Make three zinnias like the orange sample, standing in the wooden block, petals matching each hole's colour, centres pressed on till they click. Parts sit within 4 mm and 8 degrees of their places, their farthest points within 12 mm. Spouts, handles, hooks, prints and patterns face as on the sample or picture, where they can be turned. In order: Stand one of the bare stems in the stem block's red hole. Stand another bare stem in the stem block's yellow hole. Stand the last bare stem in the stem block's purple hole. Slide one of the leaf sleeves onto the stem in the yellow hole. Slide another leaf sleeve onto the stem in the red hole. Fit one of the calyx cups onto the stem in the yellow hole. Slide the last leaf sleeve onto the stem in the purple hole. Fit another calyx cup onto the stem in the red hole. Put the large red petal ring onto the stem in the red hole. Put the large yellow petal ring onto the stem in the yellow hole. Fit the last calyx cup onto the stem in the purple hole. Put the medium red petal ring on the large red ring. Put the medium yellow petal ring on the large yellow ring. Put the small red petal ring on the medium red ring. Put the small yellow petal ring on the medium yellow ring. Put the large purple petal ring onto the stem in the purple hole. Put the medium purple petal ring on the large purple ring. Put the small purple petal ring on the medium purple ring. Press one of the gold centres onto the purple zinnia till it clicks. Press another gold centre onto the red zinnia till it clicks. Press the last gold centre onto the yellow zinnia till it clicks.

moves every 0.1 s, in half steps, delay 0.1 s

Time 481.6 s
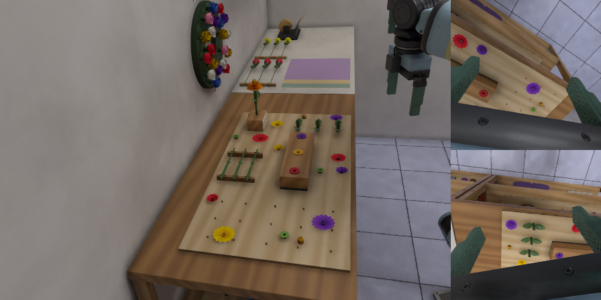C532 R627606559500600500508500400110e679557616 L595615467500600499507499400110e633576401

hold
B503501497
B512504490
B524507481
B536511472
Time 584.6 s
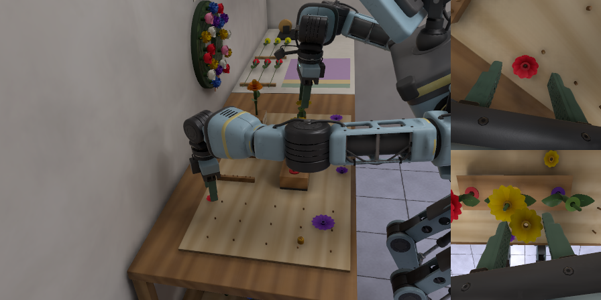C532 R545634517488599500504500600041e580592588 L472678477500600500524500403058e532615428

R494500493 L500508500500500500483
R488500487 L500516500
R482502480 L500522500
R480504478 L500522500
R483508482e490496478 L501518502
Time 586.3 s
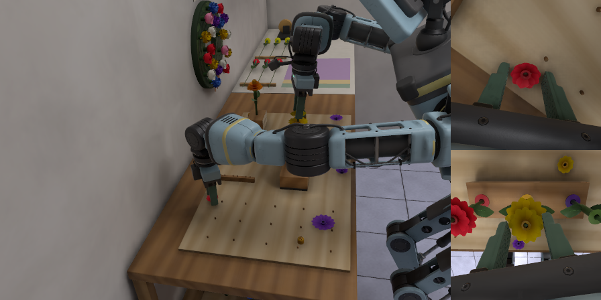C532 R540641511488599500504500600041e576595582 L472684477500600500525500403038e532618429

R500524500 L500500500500500500497
R500510500 L500500500
R500504500 L500500500500500500497
hold
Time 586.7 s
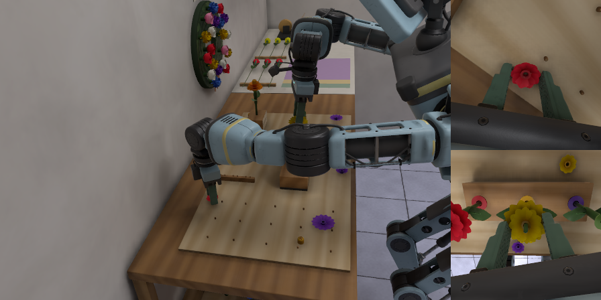C532 R540644511488599500504500600041e576597582 L472684477500600500525500403033e532618429

L500500500500500500497
hold
hold
hold
hold
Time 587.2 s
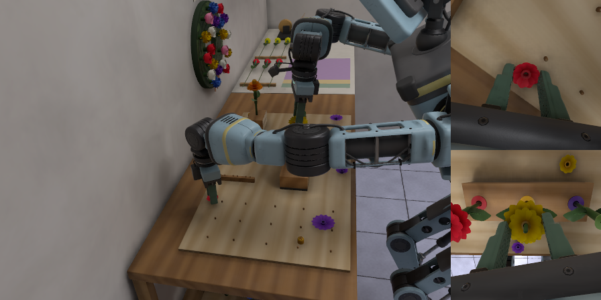C532 R540644511488599500504500600040e576597582 L472684477500600500525500403031e532617429

R500500500500500500518 L500486500
R500498500 L504468501
R500486500 L524444506500508500500
R501470502 L548426508500514500500
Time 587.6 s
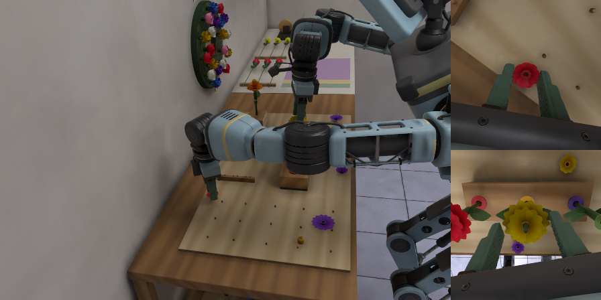C532 R540643511488599500504500600058e576596582 L475677478500600500522500402031e532614426

R499452504 L565414512500520500500e506440451
R495440512 L578410513500526500500
R483450531499504498500e513474509 L583410516499528498500
R472468553498512494500e516484521 L583412516499530498500
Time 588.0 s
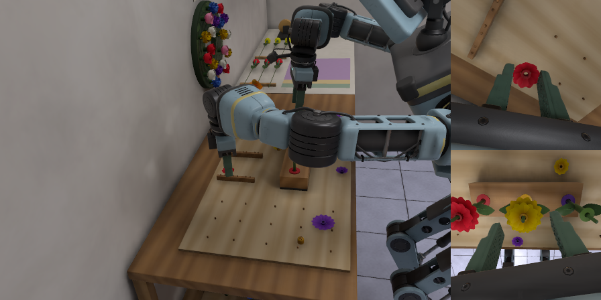C532 R539633513488599500504500600058e577592582 L488660480499600500507500400031e533604418

R466490569499518490500 L585416517499530498500
R463512574499520488500 L589420518499530498500
R468544566499522488500 L596428520499530498500
R474572552499522490500 L600438519499528498500
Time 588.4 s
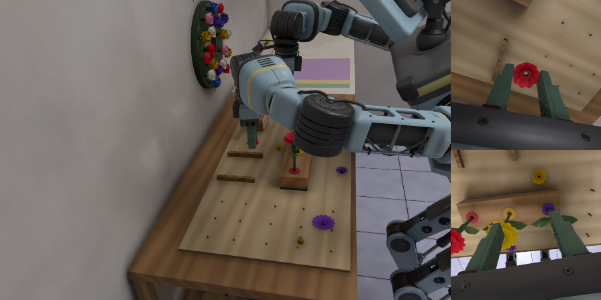C532 R531635529497600500520500598058e580594589 L510640484499600500482500402031e537592411

R481596538498514494500e501548520 L593458517499522498500e511468495
R485610529499506498500e501552520 L580476514499516498500e506484498
R490616517e500556515 L559492512499510498500e504488501
R494614510e498558509 L537500509501506498500
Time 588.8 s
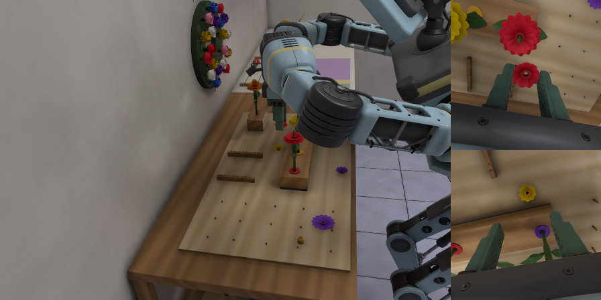C532 R527658536500600500527500596058e580606592 L527634487499600499469499405031e538587411

R497598505e499546504 L518502504
R499580502 L504502501
R500554500 L500500500
R500534500
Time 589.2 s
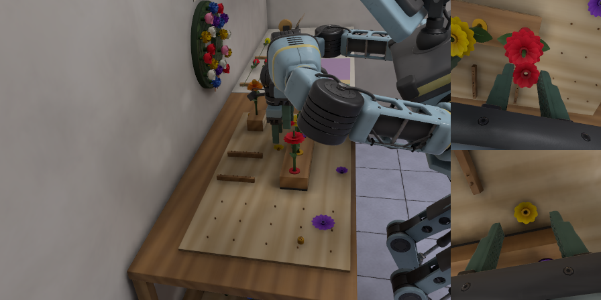C532 R527675537500600500526500596058e579613593 L530634487500600500468500405031e538586411

R500514500
R500506500
R500500500
hold
R500500500500502500482
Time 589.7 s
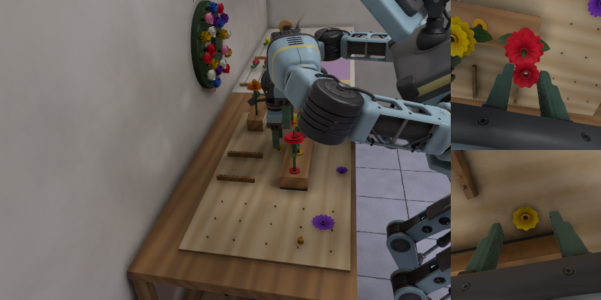C532 R527678537500600500526500596058e579616593 L530634487500600500468500405031e538586411

R500506500 L506502500
R501514498 L515502500
R501520498 L519504501
R500520500 L517508502
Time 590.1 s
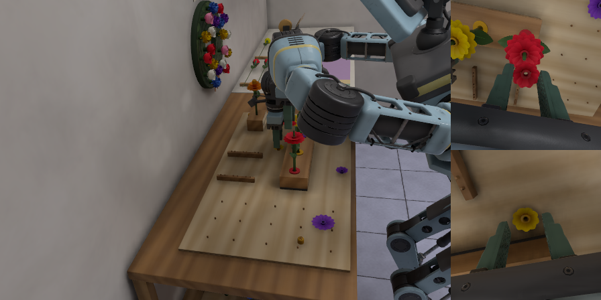C532 R527680536500600500527500596040e579618593 L532634488500600500468500405031e538586410

R500518500 L511512501
R500512500 L504514501
R500506500 L500512500
L498510501
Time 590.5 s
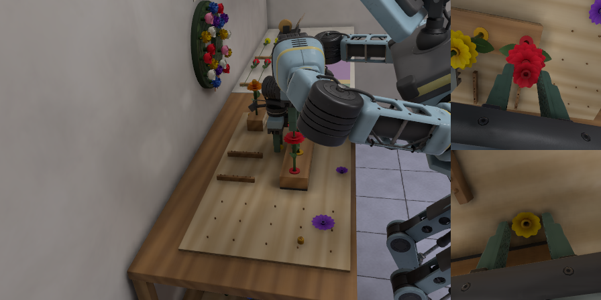C532 R527683536500600500527500596040e579619593 L534637488500600500468500405031e538588410

L500510500
L500510500
L500506500
hold
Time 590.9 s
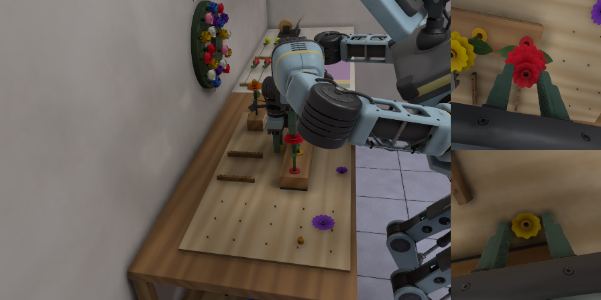C532 R527683536500600500527500596040e579619593 L534639488500600500468500405031e538588410

hold
R500500500500500500497 L500508500
L500516500
L500516500
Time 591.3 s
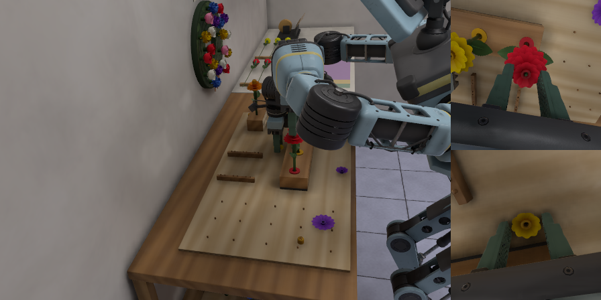C532 R527683536500600500527500596037e579619593 L534641488500600500468500405031e537589410

R500500500500500500497 L500508500
L500504500
R500500500500500500497
L500500500
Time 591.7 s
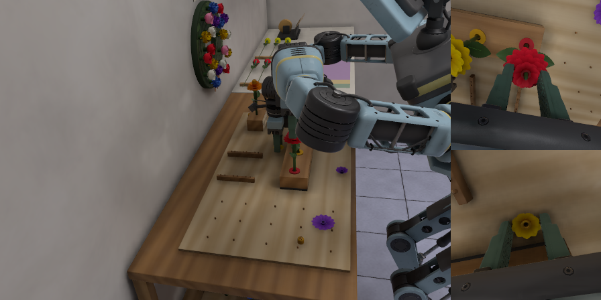C532 R527683536500600500527500596034e579619593 L534642488500600500468500405031e537590410

R500500500500500500497
hold
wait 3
R500500500500500500497
R500500500500500500496
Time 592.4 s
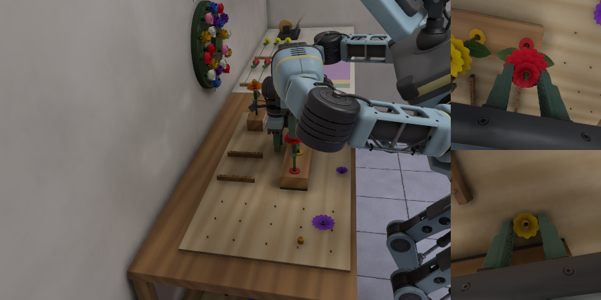C532 R527683536500600500527500596031e579619593 L534642488500600500468500405031e537590410

hold
hold
R500500500500500500503
hold
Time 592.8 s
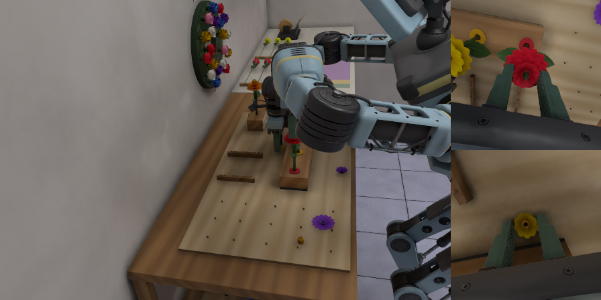C532 R527683536500600500527500596031e579619593 L534642488500600500468500405031e537590410

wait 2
R500500500500500500497
hold
R500500500500500500508
R500500500500500500490
hold
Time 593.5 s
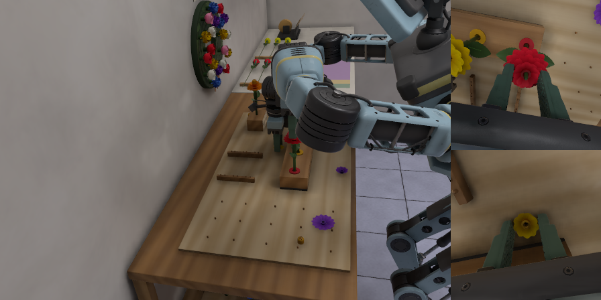C532 R527683536500600500527500596030e579619593 L534642488500600500468500405031e537590410

hold
R500500500500500500505
hold
hold
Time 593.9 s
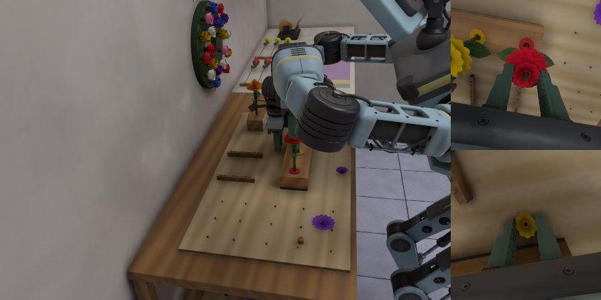C532 R527683536500600500527500596031e579619593 L534642488500600500468500405031e537590410

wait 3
R500500500500500500497
R500500500500500500509
hold
R500500500500500500490
hold
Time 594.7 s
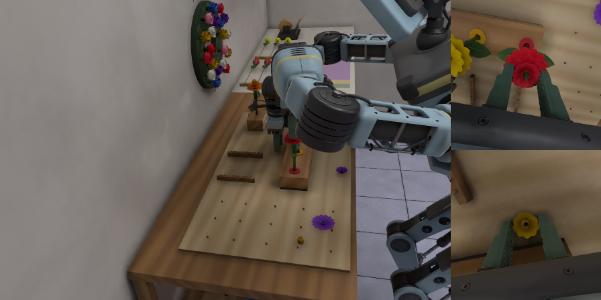C532 R527683536500600500527500596031e579619593 L534642488500600500468500405031e537590410

hold
R500500500500500500504
hold
hold
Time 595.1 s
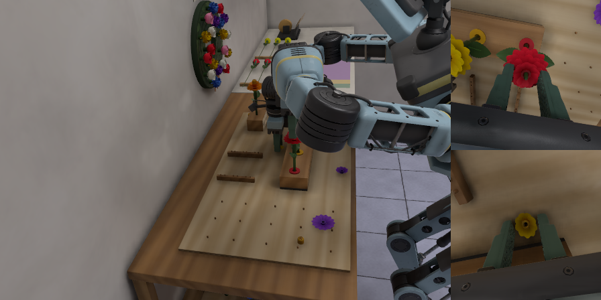C532 R527683536500600500527500596031e579619593 L534642488500600500468500405031e537590410

R500500500500500500505
hold
hold
hold
R500500500500500500497
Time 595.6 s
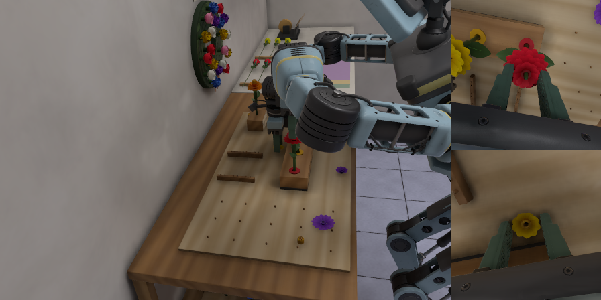C532 R527683536500600500527500596036e579619593 L534642488500600500468500405031e537590410

hold
R500500500500500500497
hold
hold
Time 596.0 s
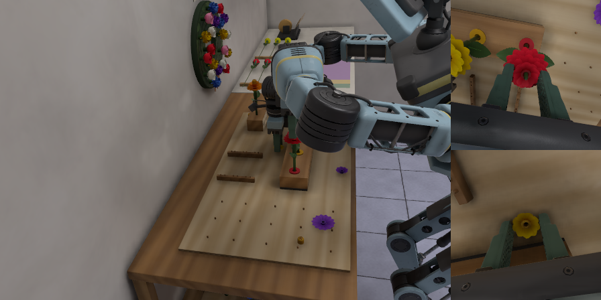C532 R527683536500600500527500596032e579619593 L534642488500600500468500405031e537590410

R500500500500500500497
hold
R500502500500500500490
hold
R500502500500500500503
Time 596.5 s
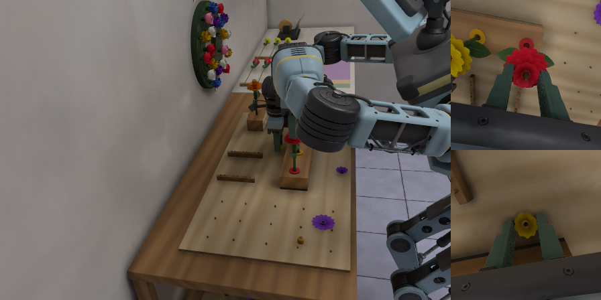C532 R527683536500600500527500596025e579619593 L534642488500600500468500405031e537590410

hold
R500500500
R500500500
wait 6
R500484500 L500500500500500500540
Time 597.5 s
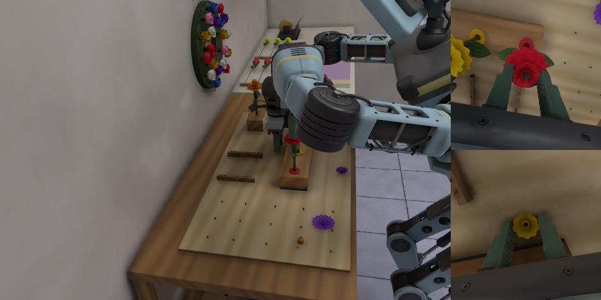C532 R527683536500600500527500596031e579619593 L534642488500600500468500405031e537590410

R500464500500498500500 L500498500500500500540
R501432498500494500500 L500486500500500500538
R503408495500490500500 L501472498
R504388493500484500500e501438498 L503462489
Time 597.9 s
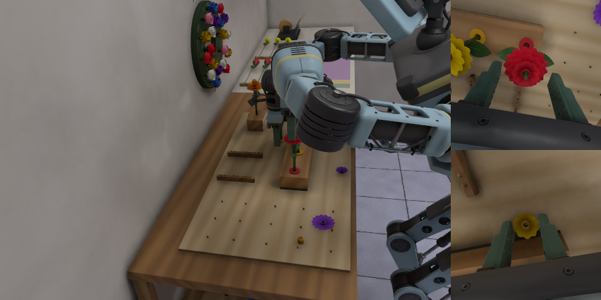C532 R527673536500600500524500597031e580613593 L534640488500600500468500405073e538589410

R508378490500480500500 L507458473
R512376482500480500500 L515470446
R520386474499480498500 L520490418500498500500
R530408457501480498500e496450476 L525508398e532514401
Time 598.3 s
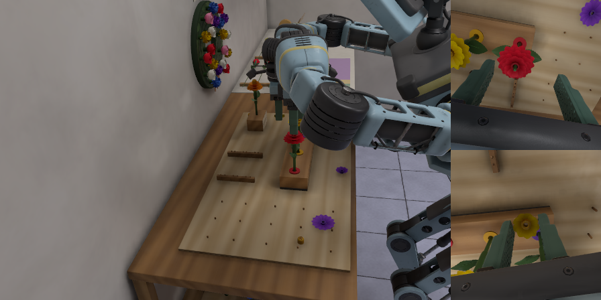C532 R530646533499600500510500599031e580600591 L536633479500600500468500405076e541588399

R541434442502482499500e495458472 L529524391500496500500e541522394
R549464435500486500500e491474473 L529544395e546536397
R549488435499490498500e489486472 L525564407499498498500
R537500451499494498500 L520586425498498499500
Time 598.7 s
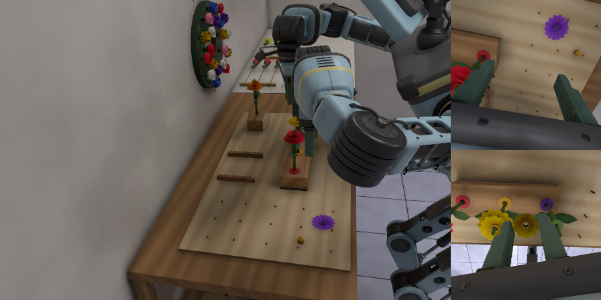C532 R539634521500600500498500600031e578593585 L542640456500600501470501405076e551595377

R521504470500496500500 L514600443498496501500
R509506487 L510610460
R503502495 L506610474500498500500
L503596487500498500500e504536493
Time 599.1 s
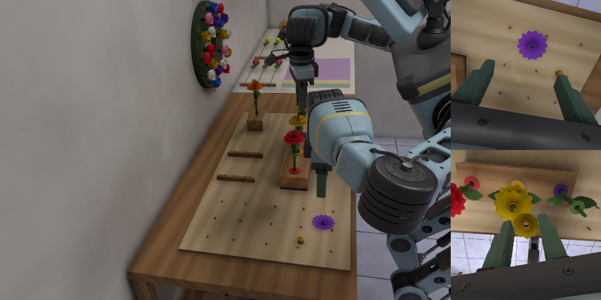C532 R543634515500600500495500600031e577593583 L545662445500600500472500404076e556608367

L500578494
L501552498
L502532499
L500516500
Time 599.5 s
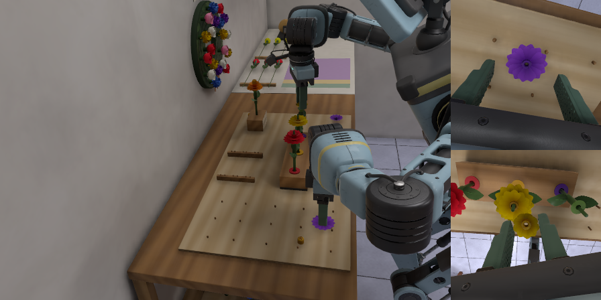C532 R543634515500600500495500600031e577593583 L545677443500600500473500404076e556612367

hold
hold
hold
R494500493 L500506500500500500489
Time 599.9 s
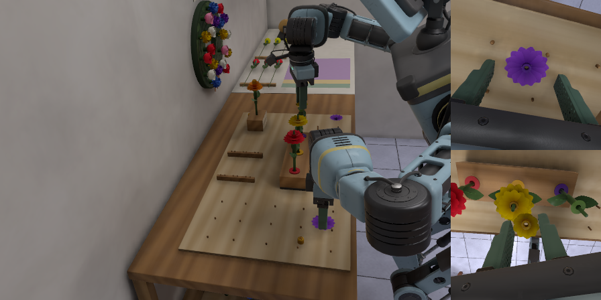C532 R543634515500600500495500600031e577593583 L545679443500600500473500404076e556612367

R486502487 L499516498
R483506484 L498522499
R484510486 L498522499
R489512490 L500516500
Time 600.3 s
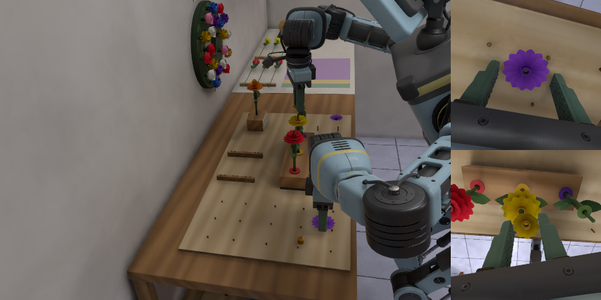C532 R540636512500600500495500600031e575594579 L545683443500600500473500404065e556614367

R497512495 L500510500
R501510498 L500506500
R504510499
R502510499
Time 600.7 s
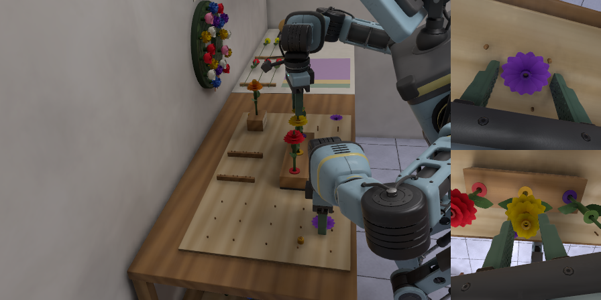C532 R540638511500600500495500600031e574595579 L545684443500600500473500404065e556615367

R500508500
R498506501
hold
hold
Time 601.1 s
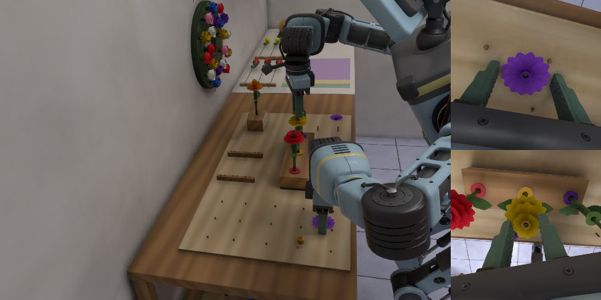C532 R540639511500600500495500600031e574596579 L545684443500600500473500404065e556615367

hold
R500508500 L500500500500500500497
R500516500
R500514500 L500500500500500500497
R500508500
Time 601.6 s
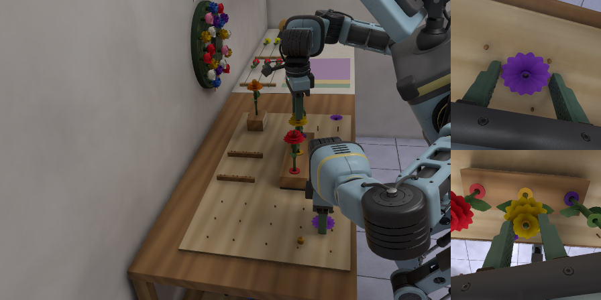C532 R540642511500600500495500600031e574597579 L545684443500600500473500404059e556615367

L500500500500500500497
hold
L500500500500500500497
hold
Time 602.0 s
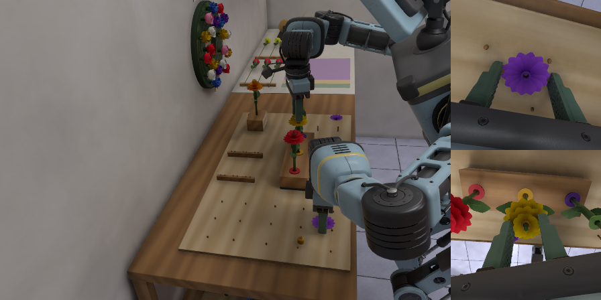C532 R540642511500600500495500600031e574598579 L545684443500600500473500404057e556615367

L500500500500500500497
hold
L500500500500500500497
hold
L500500500500500500497
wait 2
